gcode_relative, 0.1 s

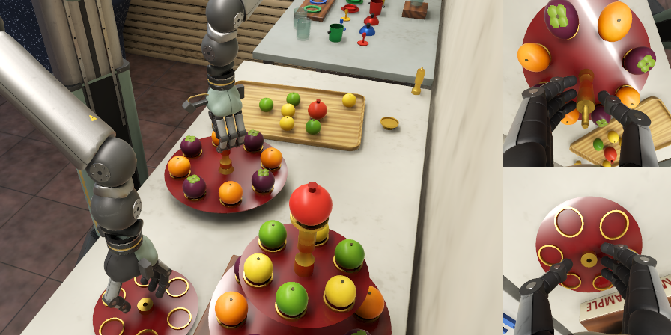R 604 -333 845, 0 0 -100, -5 100 0, 43, tips 0 -32 145, 23 29 146, 0 29 146, -23 29 146. L 445 38 940, 0 0 -100, -96 29 0, 32, tips 0 26 145, 23 -24 146, 0 -24 147, -23 -24 146. Base. Camera 1129 -557 1585, -55 55 -63, 71 70 0

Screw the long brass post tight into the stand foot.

T1 G91 G1 X0.0 Y0.0 Z0.0 A0.0 B0.0 C0.0 S43.2
T2 G91 G1 X0.0 Y0.0 Z0.0 A0.1 B0.0 C3.2 S16.9
T2 M100 (thumb) 0.0 -1.5 0.0
